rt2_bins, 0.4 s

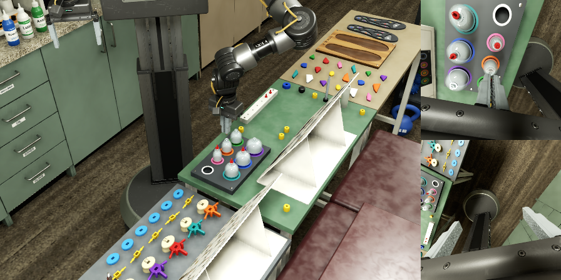R 364 -229 492, 0 0 -100, 0 -100 0, 110. L 373 202 125, 0 0 -100, -67 -74 0, 4. Base. Camera 1623 23 1125, -77 8 -64, 12 99 -2

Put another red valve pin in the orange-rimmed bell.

0 128 128 128 128 128 128 0 128 128 113 128 128 128 255 128 128 128
